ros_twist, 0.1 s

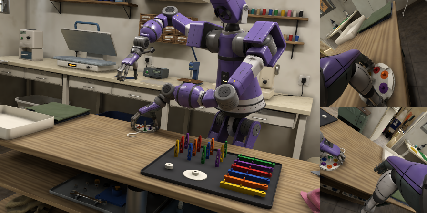R 370 -389 222, 0 0 -100, 95 30 0, 96, tips 15 -12 123, 21 106 124, 4 106 125, -13 107 122. L 414 -163 14, 2 -2 -100, -82 57 -2, 96, tips 15 16 122, 21 -105 124, 4 -104 125, -12 -100 121. Base. Camera 1414 1124 489, -63 -75 -22, -77 63 9

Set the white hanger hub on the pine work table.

right_twist: {linear: {x: 0.000, y: 0.000, z: 0.000}, angular: {x: 0.00, y: 0.00, z: 0.00}}
right_gripper: {position: 0.096}
right_thumb: {thumb_x: 0.000, thumb_y: 0.000, thumb_z: 0.000}
right_index: {index_x: 0.000, index_y: 0.000, index_z: 0.000}
right_middle: {middle_x: 0.000, middle_y: 0.000, middle_z: 0.000}
right_ring: {ring_x: 0.000, ring_y: 0.000, ring_z: 0.000}
left_twist: {linear: {x: 0.000, y: 0.000, z: 0.000}, angular: {x: 0.00, y: 0.00, z: 0.00}}
left_gripper: {position: 0.090}
left_thumb: {thumb_x: 0.000, thumb_y: -0.045, thumb_z: 0.015}
left_index: {index_x: 0.005, index_y: 0.017, index_z: 0.005}
left_middle: {middle_x: 0.000, middle_y: -0.019, middle_z: 0.004}
left_ring: {ring_x: 0.000, ring_y: -0.023, ring_z: -0.001}
cmd_vel: {linear: {x: 0.000, y: 0.000}, angular: {z: 0.00}}
